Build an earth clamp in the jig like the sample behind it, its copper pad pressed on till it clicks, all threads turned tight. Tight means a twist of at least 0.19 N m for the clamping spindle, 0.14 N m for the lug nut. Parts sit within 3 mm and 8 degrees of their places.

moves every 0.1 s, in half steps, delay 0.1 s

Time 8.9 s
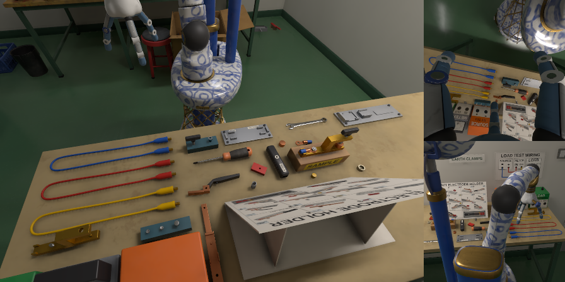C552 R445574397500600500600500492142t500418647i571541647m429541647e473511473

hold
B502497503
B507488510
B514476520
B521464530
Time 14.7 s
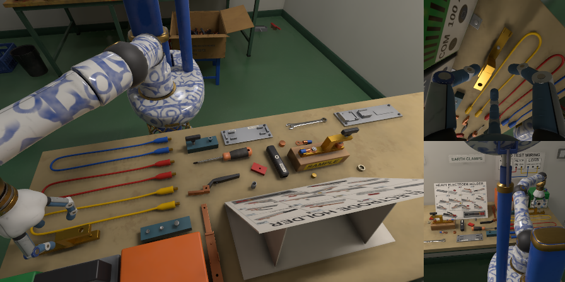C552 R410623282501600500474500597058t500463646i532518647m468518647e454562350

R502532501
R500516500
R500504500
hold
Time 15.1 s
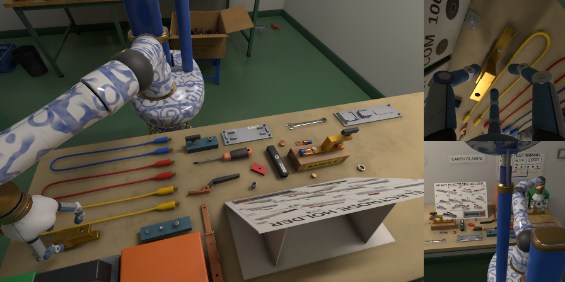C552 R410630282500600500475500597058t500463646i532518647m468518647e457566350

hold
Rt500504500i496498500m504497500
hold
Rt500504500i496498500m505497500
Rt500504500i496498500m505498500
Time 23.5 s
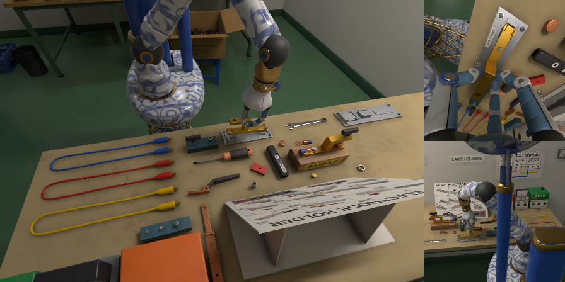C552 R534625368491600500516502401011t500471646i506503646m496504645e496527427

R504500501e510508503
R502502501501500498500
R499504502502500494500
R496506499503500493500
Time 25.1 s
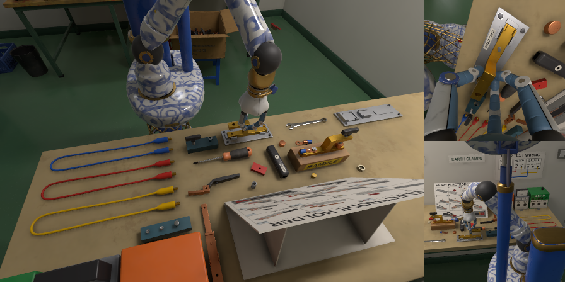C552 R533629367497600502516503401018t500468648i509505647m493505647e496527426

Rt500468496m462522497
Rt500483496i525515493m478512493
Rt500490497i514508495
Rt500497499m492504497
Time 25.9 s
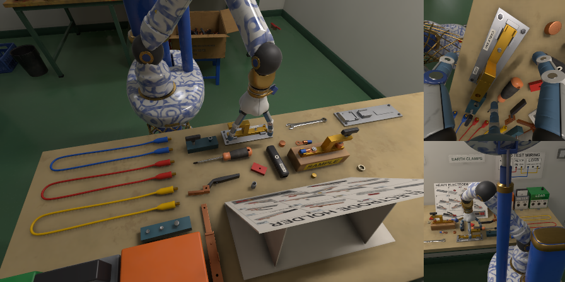C552 R533628367497600502516503401138t500425648i568539647m432539647e496527426

R538446500500478500500t500503499i491495499m509495499
R564458500500448503500t500502500i491495500m509495500
R580478500499418507500t500503500i491495499m509495499
R582494499500400510500t500505500i490494500m510494500e543538481
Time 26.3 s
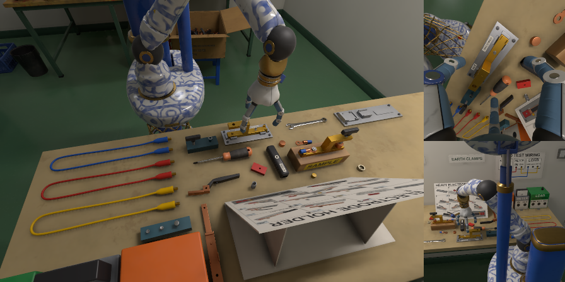C552 R541619368496600502534503406112t500436647i555532647m444532647e495527425

R577498500499394507500t500507500i490494500m510494500e538536484
R570498502498394506500t500507500i489494500m511494500
R567498502495394506500t500508500i489494498m510494499
R570498502493394505500t500507500i490494494m510494495
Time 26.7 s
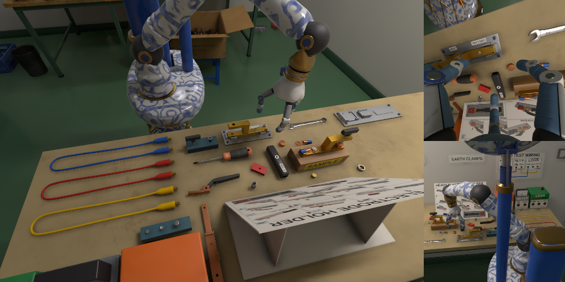C552 R557618367490599495589506455089t500443647i544525647m456526647e503534421

R568498501495396503500t500508500i490494489m510494490
R571498501493398502500t500508500i489494488m511493487e519520492
R572504499493406502500t500511494i490494492m510494491
R566514494494432501500t500512490i490495496m510495495
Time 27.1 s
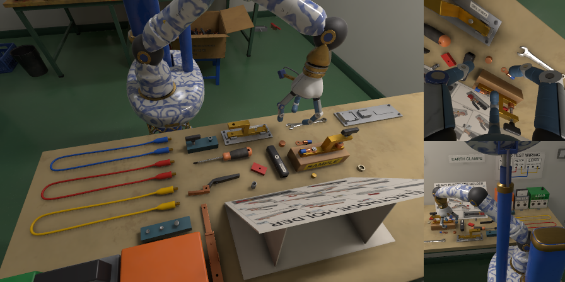C552 R572617367495599484595509529062t500453647i530517637m469518637e507539419

R552526486497460498500t500512488i492495499m509495499
R537536483500480497500t500512491i495497499m505497499
R523542480t500509495i497498500m504498500
R513540480t500507498
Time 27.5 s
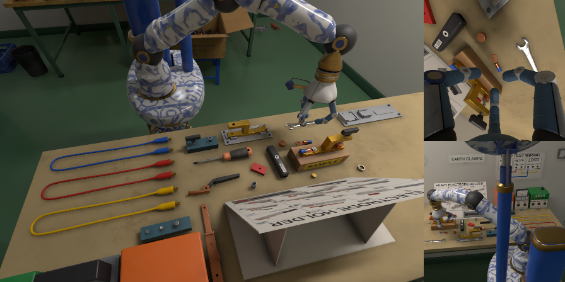C552 R584622365501598481579511560036t500468635i520512633m480512633e513546415

R505532484t500505500
R502518491t500504500
Rt500504500
R500500500
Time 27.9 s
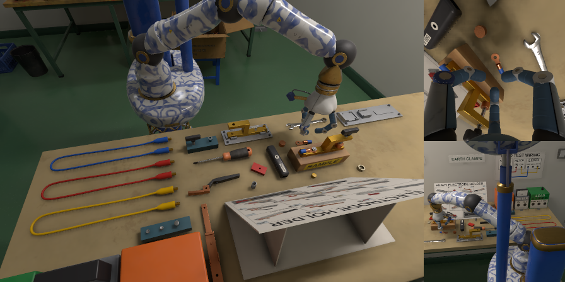C552 R586629361501598481579511561029t500476633i519511633m481511633e515551412

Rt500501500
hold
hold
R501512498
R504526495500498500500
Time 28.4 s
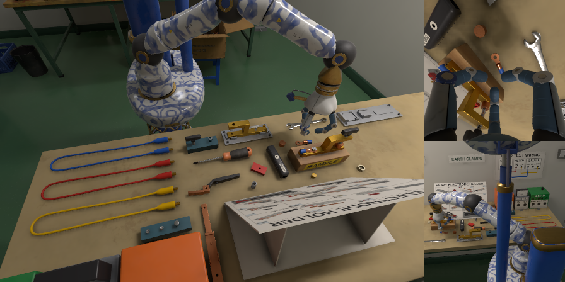C552 R586629361502598481579510561027t500478633i519511633m482511633e515551412

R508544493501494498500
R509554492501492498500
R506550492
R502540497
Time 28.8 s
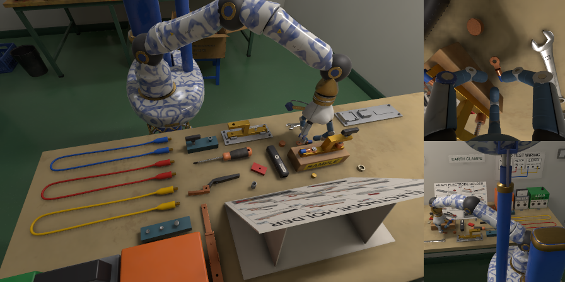C552 R587639360503598482577510564027t500478633i519511633m482511633e517555410

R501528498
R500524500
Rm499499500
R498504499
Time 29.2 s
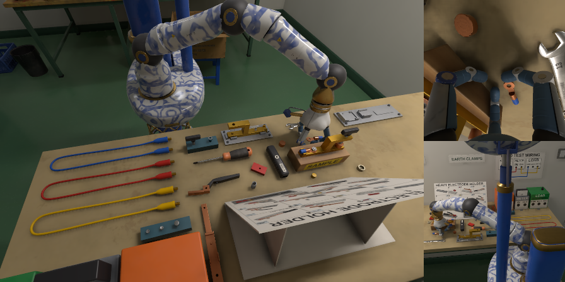C552 R588644360503598482576510564026t500478633i518510632m482511633e518558409

hold
R500504497500500500500
Ri501501501
hold
R497500498
R498490499i501501502m499499499
R502476501
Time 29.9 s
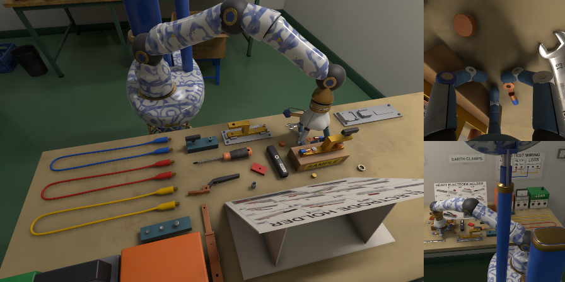C552 R588645360504598482576509564026t500478633i518510632m482511633e518558409

R516470505504502498500
R533476513509502495500i500500499
R549490516514504488500m500501501
R555500518517504485500
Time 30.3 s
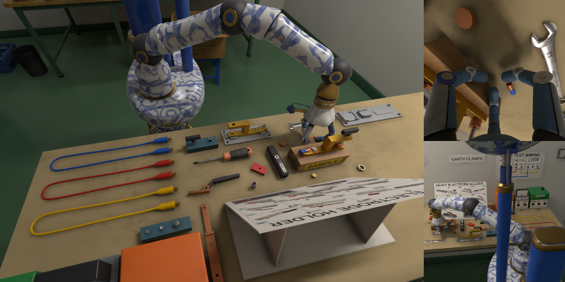C552 R591640361505599484577506564027t500478633i519511633m481510632e518559408

R538514513513504490500
R521526506
R509528502
R502524501
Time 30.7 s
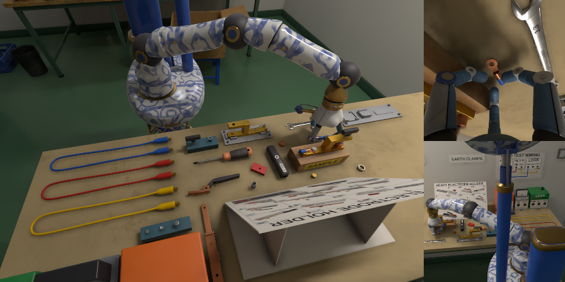C552 R600642364511599492579496562028t500478633i519511632m481511633e520567404

R500514500
Ri500500501
hold
hold
Rt500505500i497498501m505497500
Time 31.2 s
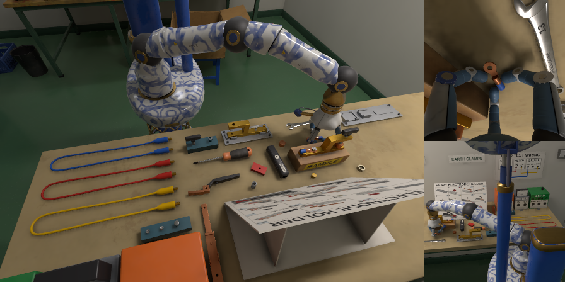C552 R600645364511599493579495562027t500479632i518511632m481511633e521569404

R500502500
Ri497498501
Rt500504500i497498501m505497500
Ri497498501m505497500
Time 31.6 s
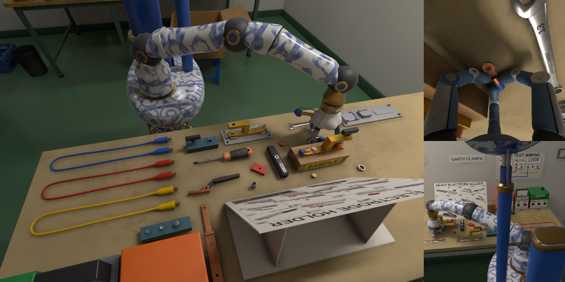C552 R600645364511599493579495562018t500483632i515509632m485508633e521569404

R500504497t500504500i499499501m505497500
Rt500499500m501500499
Rt500501498i497498498m503499497
Rt500503497i494496496m506498495
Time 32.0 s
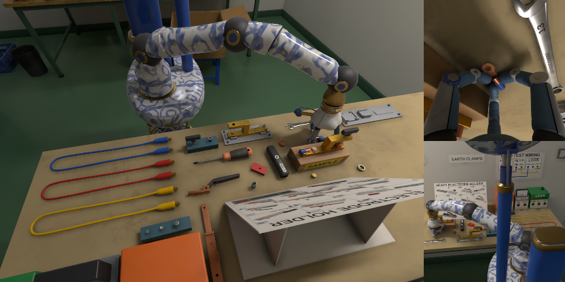C552 R600645364512599493579495562014t500485633i515509632m488506633e521569403

Rt500505497i493495496m507497495
hold
Ri494496497m504499498
hold
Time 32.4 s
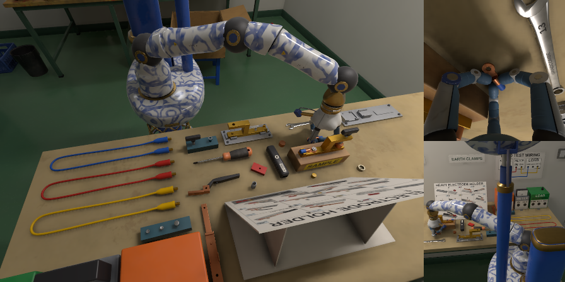C552 R600645364512599493579495562011t500486632i514508631m490504631e521569403

Rm504501499
Ri494495497
R500498500
R500494500
R500488500
R498482499
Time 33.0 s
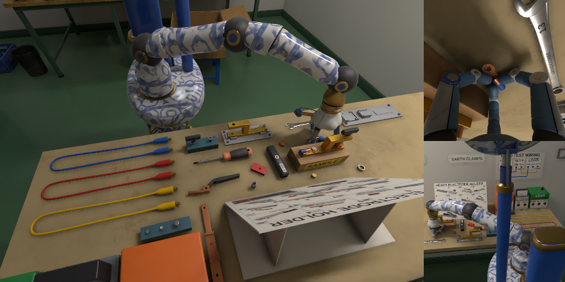C552 R600645364511599493579496562011t500486632i514508632m490504631e521569404

R498478499i494494495m504501498
R499476502
R499478502
R500480500
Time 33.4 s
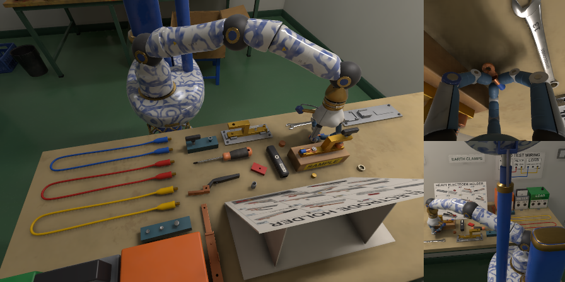C552 R600641364511599493579496562011t500486632i514508631m490504631e520567404

R501486498
R500492500
Rt500504497i494495497m504502499
hold
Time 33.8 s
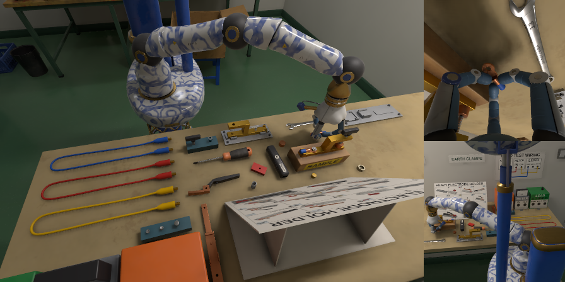C552 R600638364511599493579496562011t500486632i514508631m490504631e520566403

hold
R496488505
R490474510t500502498i496495497m501503500e495472519
R475458518
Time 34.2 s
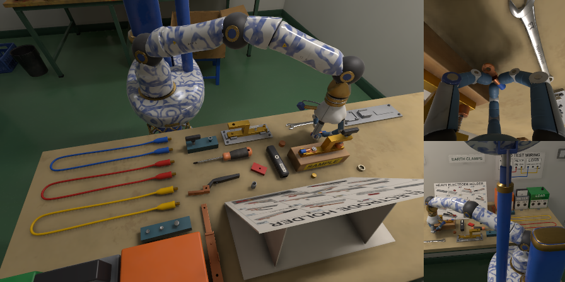C552 R600637364511599493579496562011t500486632i514508632m491505632e520565404

R457450525
R427456524502498494500i494495496
R401472518506498487500t500503497i493494495m502502499
R384486514508498481500t500504497m503501498
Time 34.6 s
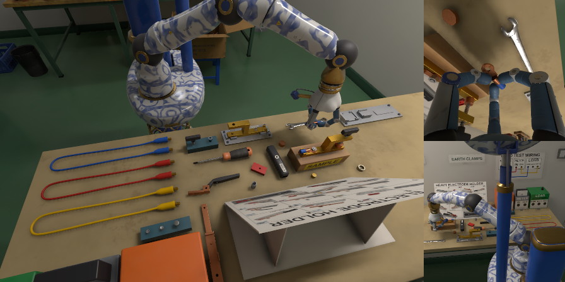C552 R591628369514599493578494562012t500486632i515508632m490505632e513548411

R375496513509498476500m504501498
R378502512507496478500
R382504510508496481500
R401516508506498489500m503501499
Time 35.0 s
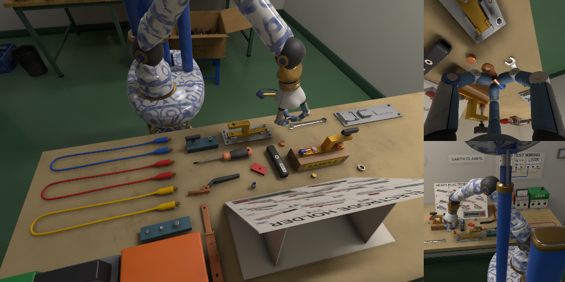C552 R567626372531595498574477563012t500486631i514507631m490505632e489525411

R425526504504500495500e459480493
R456532501e488496493
R476528498t500503498i495495497m502502500e500504490
R491516498t500502498i496496497m501502500e503504493
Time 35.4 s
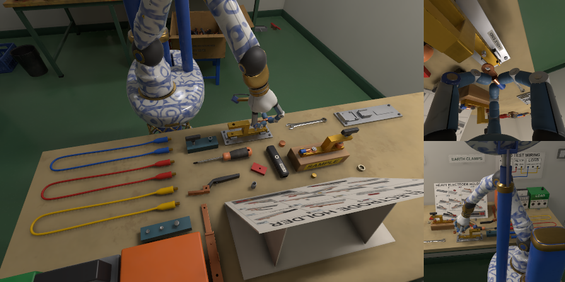C552 R551631373537593500572471563012t500486631i514507631m490505632e479519409

R497506500e504502495
Ri495495497e503500500
Ri494495496
hold
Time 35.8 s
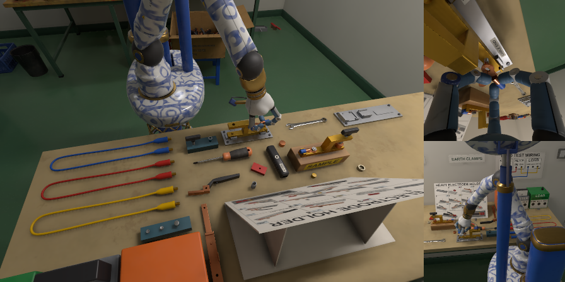C552 R550633373537593500572471563012t500486631i515507631m490505632e479519408

hold
R496504499503502493500
R494508498504504488500
R494510498503504490500
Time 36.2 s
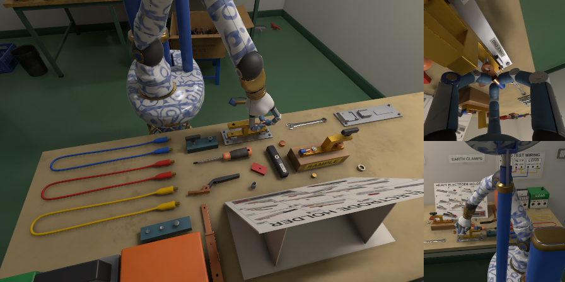C552 R550633373538592501572469562012t500486631i514507631m490505632e479519407

R497508500
R503506500
R504506498
R503506500
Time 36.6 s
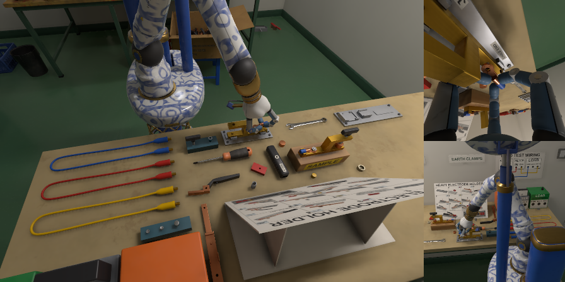C552 R550635372543590502571465561012t500486631i514507631m490505632e477520404

R500506500
R499508502
R499510502
R499510502m504500498
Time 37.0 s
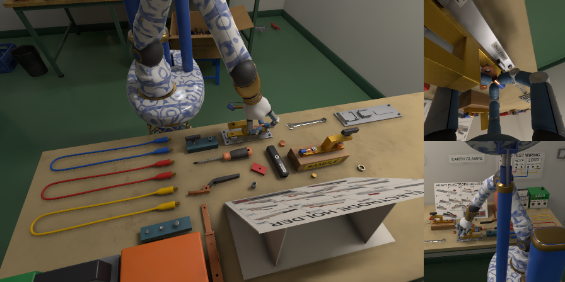C552 R550636372543590502571465561012t500486631i514508631m489506633e478520403

R499510502t500502500i493495495m505499497
R499508502t500502500i492495494
R499506502i492495495
Rm506500496
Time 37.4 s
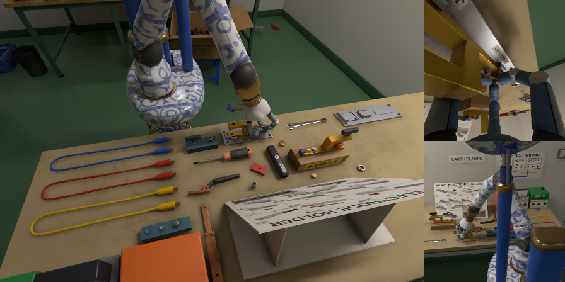C552 R550638372542591502571465561011t500487630i514507631m489505633e479521402

hold
hold
Rt500501500
R500498500i492496495
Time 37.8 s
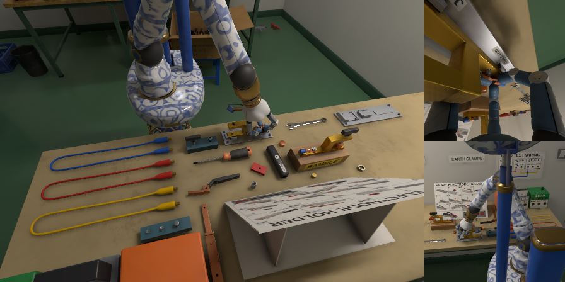C552 R550639372542591502571465561011t500487630i514507631m489505633e479521402

R500488500
R501478498
R505468497t500500501i494498497m504502498
R514466496
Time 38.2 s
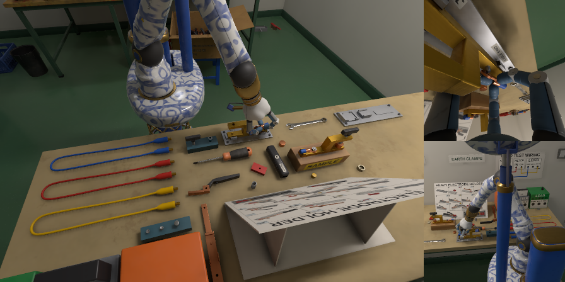C552 R550636372543590502571465561010t500487631i513506631m489505632e478520403

R532472495496502499500m504501499
R553484494491502498500
R573496495488506496500t500501499i496500499m504498497
R585502493484508495500
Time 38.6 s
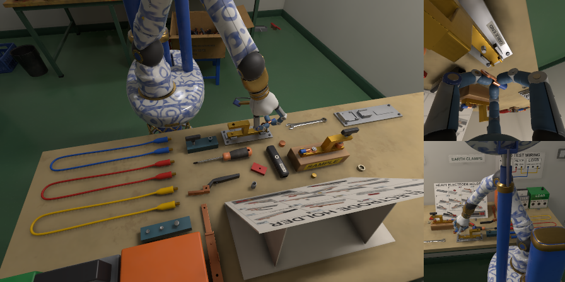C552 R556631371543590499572467561010t500487632i513506631m489506632e480520407

R588504496479510494500t500501498i496499498m505498496e563528537
R588504496479510494500t500502498i495499497e565532547
R588506496482508493500i494498497m506498496e566538545
R583510495484506495500e563544537
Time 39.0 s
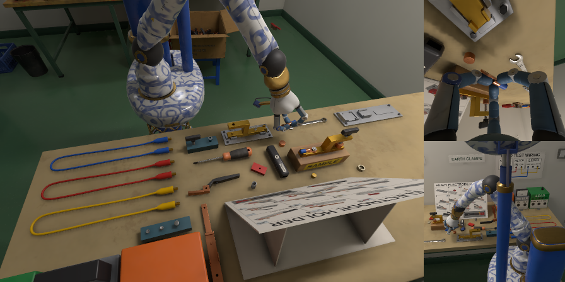C552 R575631370545588485575472560010t500488630i513506631m489505632e492526413

R567522497490506497500e554544522
R547532499e542538508
R527532501i494498496
R514528501498500499500t500501500i495499497m506499497
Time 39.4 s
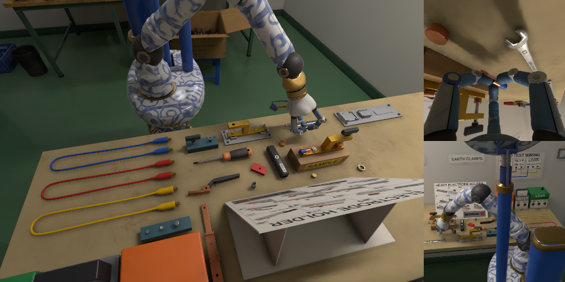C552 R589636369546586477576475559009t500488630i513506631m489505631e504535418

R504516501t500499501i496499498m504500498
R502506501
R500500500
hold
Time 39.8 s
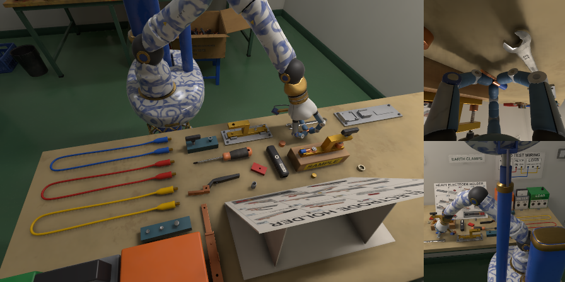C552 R591640369546585477576475559010t500487631i513506631m489505632e506538418

Rm504501498
hold
Rt500501499i497500498m504499497
hold
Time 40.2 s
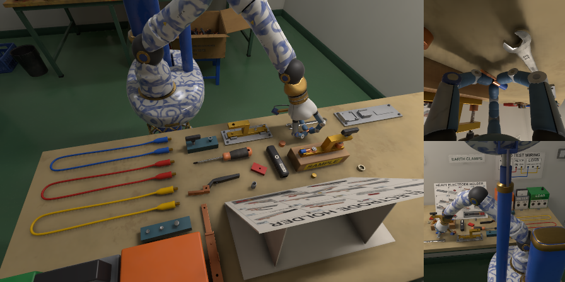C552 R591640369547585477576475559010t500487631i513506631m489505632e506538418

R500500500500502500500
R497500500499510504500m504499498
R496502499498524509500
R497502500499544514500
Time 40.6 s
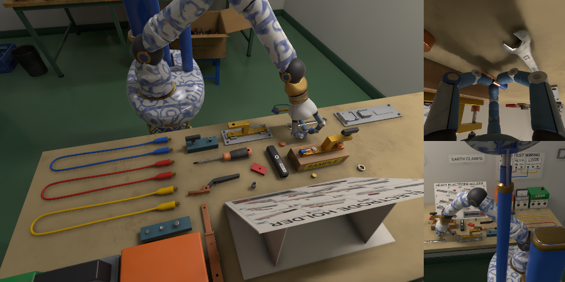C552 R591640369543586474580476555010t500487631i513506631m490505631e507538420

R498500499499560520500
R502498501501566524500i495499498m505499497
R500500500501566524500t500502499m506498496
R498506499501552518500i494498497
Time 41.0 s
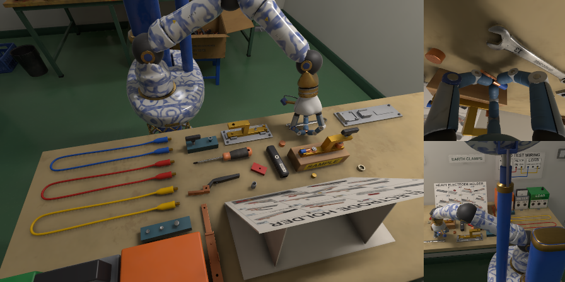C552 R590640368516591463598489517010t500487630i513506631m490505631e517551436

R496510499501534511500
R495514496501518506500
R498516499502506501500t500499500i496500498m504499497
hold
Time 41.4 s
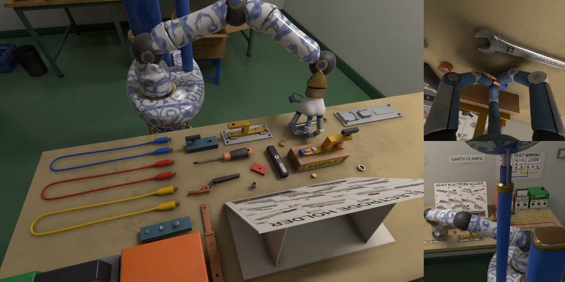C552 R588643368501592462600497495009t500488630i513506631m490504631e522562435

R500502500
Rt500501500m504499498
Rt500500501i498500499m503500498
Rt500499501i498501500m502501499
